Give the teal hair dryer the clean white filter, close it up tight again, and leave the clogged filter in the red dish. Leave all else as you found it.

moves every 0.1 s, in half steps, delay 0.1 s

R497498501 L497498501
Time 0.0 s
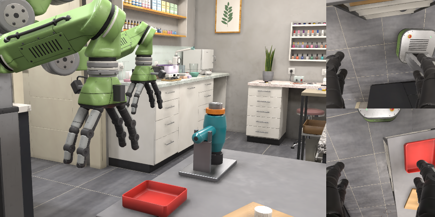C509 R467546419500600500560500580126t518426647i518574647m482574647r482426647e392498431 L480546556500600500440500420126t518574647i518426647m482426647r482574647e419503514

R498496499500504500500t500506500i500494500m500494500r500506500
R500494500500510500500t500512500i500489500m500489500r500511500
R504488500500520500500t500511500i500489500m500489500r500511500
R509482500500530500500t500509499i500490499m500490499r500510499
R512480499500536500500t500506500i500489500m500489500r500511500
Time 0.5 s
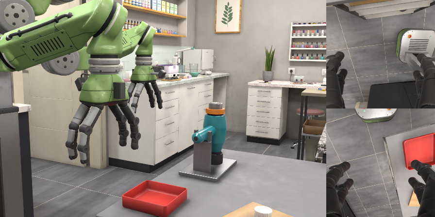C509 R468544419500600500571500570105t518439647i518560647m482560647r482440647e394497431 L480546556500600500440500420126t518574647i518426647m482426647r482574647e419503514

R512478499500538500500t500505500i500489500m500489500r500511500
R512478499500538500500t500505500i500488500m500488500r500512500
R512478499501536498500t500507500i500496500m500496500r500504500
R511478501501536498500t500508500i500496500m500496500r500504500
R511478501500538500500t500503500i500499500m500499500r500501500
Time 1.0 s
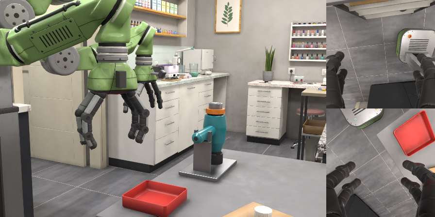C509 R472538419500600500591500541082t518450647i518548647m482548647r482452647e398496430 L480546556500600500440500420126t518574647i518426647m482426647r482574647e419503514

R512478499498538499500i500491500m500491500r500509500
R512480499498536499500t500499500i500498500m500498500r500502500
R512480499500536500500t500501500i500499500m500499500r500501500
R512478499500538500500t500504500i500503500m500503500r500497500e517478497 Le500502500
R512478499500538500500t500504500i500502500m500502500r500498500e514474498 Le500504500
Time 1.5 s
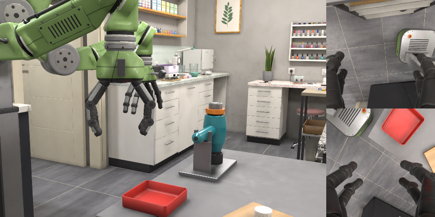C509 R476533419500600500599500510077t518451647i518544647m482544647r482456647e402494430 L480546556500600500440500420126t518574647i518426647m482426647r482574647e419503514

R512478499501536498500
R512478499501536498500
R512478499500538500500
R511478501500538500500
R512478499500536500500
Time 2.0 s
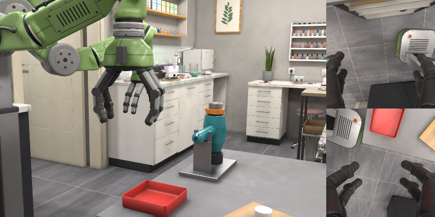C509 R480527419499600500596501471075t518454647i518545647m482545647r482455647e408489429 L480546556500600500440500420126t518574647i518426647m482426647r482574647e419504514

R510480498501530498500
R505488498499522497500
R500492500498512499500
R497494501500504500500
hold
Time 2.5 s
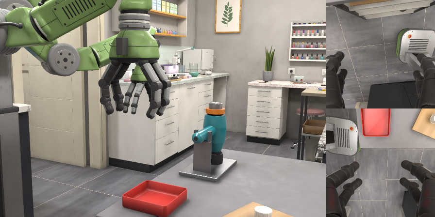C509 R482524419500600500589500455075t518454647i518545647m482545647r482455647e410488429 L480546556500600500440500420126t518574647i518426647m482426647r482574647e419504514

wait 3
R496498498
R495498497
hold
R496498500
hold
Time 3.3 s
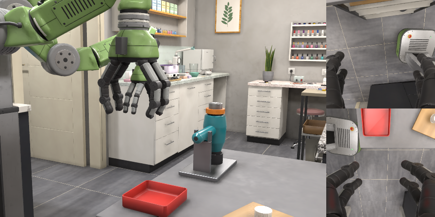C509 R482524419500600500589500455075t518454647i518545647m482545647r482455647e410488429 L480546556500600500440500420126t518574647i518426647m482426647r482574647e419504514

hold
B501503504
B504509515
B508518530
B511528544
B514535556
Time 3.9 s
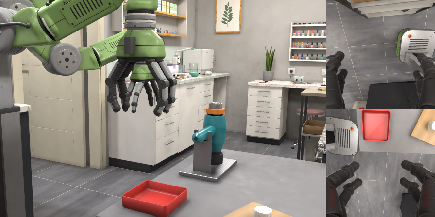C509 R489524428501600501592500460075t518454647i518545647m482545647r482455647e421488436 L479545565500600500445501416126t518574647i518426647m482426647r482574647e423504522

B516541565
B517544570
B517545571
B517544571
B515541565
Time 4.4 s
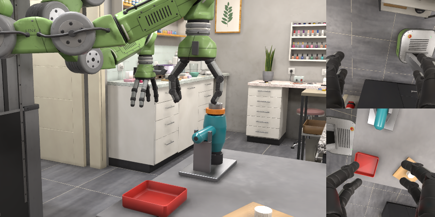C509 R522524474500600500599500485075t518454647i518545647m482545647r482455647e453487465 L478546605500600500468500405126t518574647i518426647m482426647r482574647e433504548

B513536557
B511528546
B509520533
B505511518
hold
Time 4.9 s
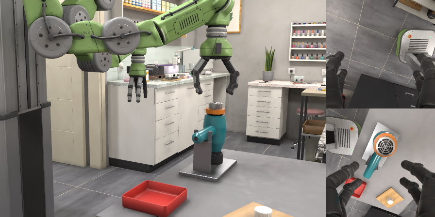C509 R536524511500600499600500502075t518454647i518545647m482545647r482455647e468488485 L470546631500600499485499401126t518574647i518426647m482426647r482574647e435503564

L496496491
hold
hold
hold
hold
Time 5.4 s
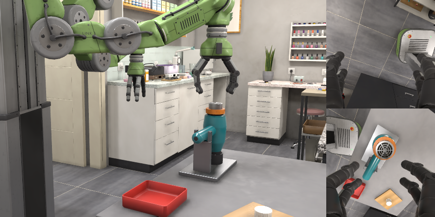C509 R535524510500600500600500503075t518454647i518545647m482545647r482455647e468488485 L469546630500600500485500401126t518574647i518426647m482426647r482574647e435504564

hold
hold
hold
R497502501500506500500t500502500i500498500m500498500r500502500
R501510512500512500500t500505500i500495500m500495500r500505500
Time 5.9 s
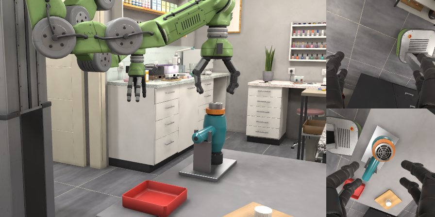C509 R536524510500600500600500502075t518454647i518545647m482545647r482455647e468488485 L469546630500600500485500401126t518574647i518426647m482426647r482574647e435504564

R504518524500520500500e507510513
R504524531500528500500t500505500i500495500m500495500r500505500e508514515 Le500498500
R504528527501532498500t500505500i500495500m500495500r500505500
R502530519501534498500t500503500
R500530509501534498500t500507499i500489499m500489499r500511499
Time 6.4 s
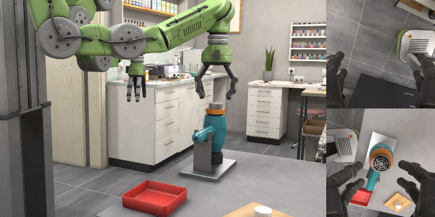C509 R537531517500600500598500478061t518462647i518538647m482538647r482461647e470493489 L469546631500600500485500401126t518574647i518426647m482426647r482574647e435503564

R497530501501534498500t500502500i500497500m500497500r500503500
R496530498501534498500t500499500i500501500m500501500r500499500
R498528499500530500500
R498522499500522500500t500499500i500503500m500503500r500497500
R498514499500516500500t500503500i500497500m500497500r500503500
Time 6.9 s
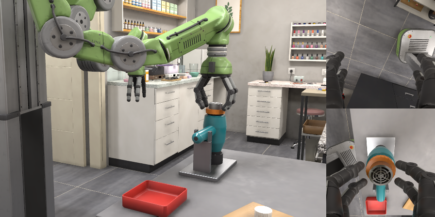C509 R538539518500600500587500450057t518463647i518536647m482536647r482464647e470500489 L469546630500600500485500401126t518574647i518426647m482426647r482574647e435503564

R496506498501518498500t500505500i500495500m500495500r500505500
R496500498501518498500t500505500i500495500m500495500r500505500
R496498498500512500500t500505500i500495500m500495500r500505500
Rt500505500i500495500m500495500r500505500
Rt500503499i500495499m500496499r500504499
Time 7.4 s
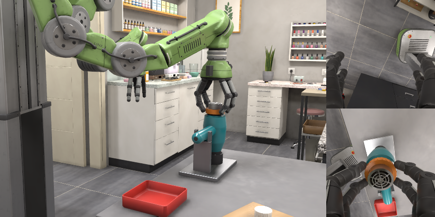C509 R538540518500600500579500439047t518469647i518532647m482531647r482469647e470503489 L469546630500600500485500401126t518574647i518426647m482426647r482574647e435503564

Rt500508498i500487497m500488497r500512497
Rt500513496i500480494m500481494r500519494
R499498497500496500500t500514496i500479494m500481494r500519494
R499498497500482500500
R496496498500464500500m500482495r500518495
R496496498501438498500
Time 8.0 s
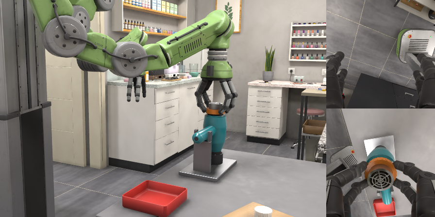C509 R538540518500600500585500447043t519471646i518530646m482528646r482472646e470502489 L469546630500600500485500401126t518574647i518426647m482426647r482574647e435503564

R498496499501414498500
R498496499500402500500
R498498499500398500500
R496498498500398500500
R496496498500398500500
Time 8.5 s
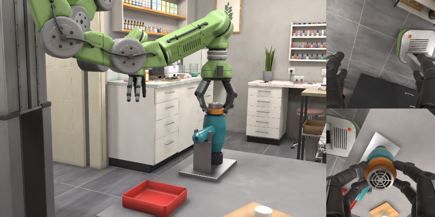C509 R538540518500600500596500527043t519471646i518530646m482528646r482472646e469499489 L469546630500600500485500401126t518574647i518426647m482426647r482574647e435503564

R496496498500398500500
R499498497500398500500
R499498497500400500500
R496496498500400500500
R496496498500398500500
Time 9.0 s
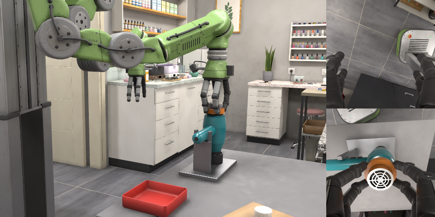C509 R538540518500600500533500594043t519471646i518530646m482528646r482472646e468495488 L469546630500600500485500401126t518574647i518426647m482426647r482574647e435503564

R496496498500398500500
R497496496500398500500
R497498496500398500500e500476500
R497498496498400499500
R496498498500400500500
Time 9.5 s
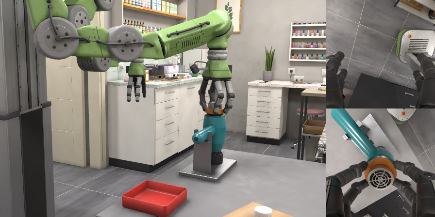C509 R538540518500600500442500581043t519471646i518530646m482528646r482472646e468490488 L469546631500600500485500401126t518574647i518426647m482426647r482574647e435503564

R496496498500398500500
R497496496500398500500
R497498496500398500500
R497496496500398500500
R497496496500398500500
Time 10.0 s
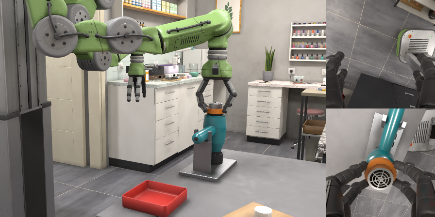C509 R538540518500600500400500508043t519471646i518530646m482528646r482472646e467486488 L469546631500600500485500401126t518574647i518426647m482426647r482574647e435503564

R496498498501398498500
R496496498501400498500
R496496498500400500500e502500501
R499498497500398500500e504506502
R499496497500398500500e502502501
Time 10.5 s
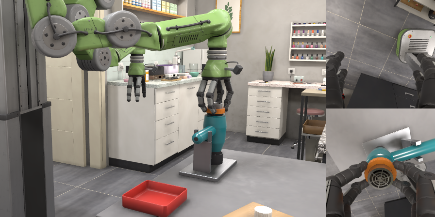C509 R538540518500600500443500418043t519471646i518530646m482528646r482472646e467484488 L469546630500600500485500401126t518574647i518426647m482426647r482574647e435503564

R498496499500398500500e500500500
R496496498500398500500
R496496498500398500500e500500500 Le500498500
R498496499500400500500
R498496499500400500500
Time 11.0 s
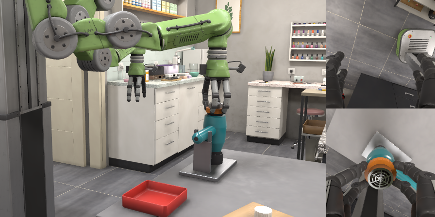C509 R537540518500600500535500406043t519471646i518530646m482528646r482472646e467484488 L469546630500600500485500401126t518574647i518426647m482426647r482574647e435503564

R498496499500404500500 L498498499
R496496498502426501500
R496496498502450501500t499510498i501485496m501487497r501514497
R499496497501474498500t500503499i500495499m500496499r500505499
Rt500499500i500501500m500501500r500499500
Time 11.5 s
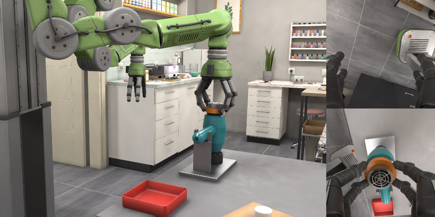C509 R538540518500600500586500449044t519470646i518530646m482528646r482471646e467481487 L469546630500600500485500401126t518574647i518426647m482426647r482574647e435503564

R496496498500500500500t500499500i500501500m500501500
R496496498t500499500i500502500m500502500r500499500
Rt500498500i500502500m500502500r500498500
Rt500495500i500505500m500505500r500495500
Ri500504500m500505500r500494500
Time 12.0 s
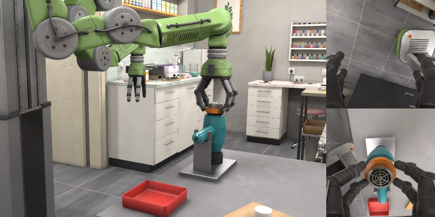C509 R538539518500600500587500450050t519467646i518533646m482531646r482468646e467480487 L469546630500600500485500401126t518574647i518426647m482426647r482574647e435503564

Rr500496500
hold
hold
R498498499500518500500
R498498499500538500500
R496498498500564500500
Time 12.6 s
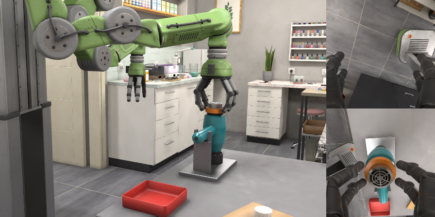C509 R538539518500600500582500442057t519463646i518536646m482535646r482464646e467481488 L469546630500600500485500401126t518574647i518426647m482426647r482574647e435503564

R496500498500586500500
R496500498500598500500
R496500498500602500500
R499500497500602500500
R498498499500600500500
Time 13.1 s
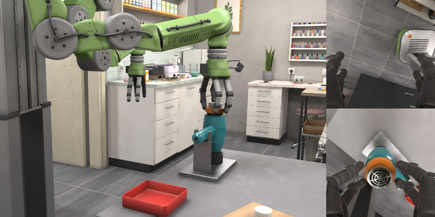C509 R537539518500600500511500401057t519463646i518536646m482536646r482464646e467486488 L469546630500600500485500401126t518574647i518426647m482426647r482574647e435503564

R498498499498600499500
R496500498500602500500
R496500498500602500500
R498498499500602500500
R498498499500602500500
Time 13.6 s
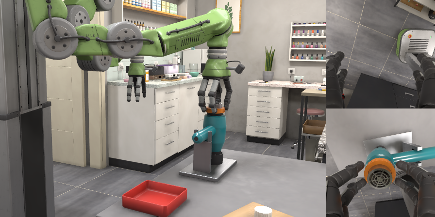C509 R537539518500600500425500433057t519463646i518536646m482536646r482464646e468491488 L469546630500600500485500401126t518574647i518426647m482426647r482574647e435503564

R498498499500600500500
R498498499498600499500
R498498499498602499500
R496500498500602500500
R496500498500600500500
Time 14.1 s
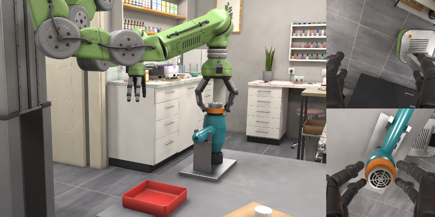C509 R538539518500600500403500523057t519463646i518536646m482536646r482464646e469496489 L469546630500600500485500401126t518574647i518426647m482426647r482574647e435503564

R498498499500602500500
R498498499500602500500
R498500499500600500500
R496500498501600498500e502506501
R496498498501602498500
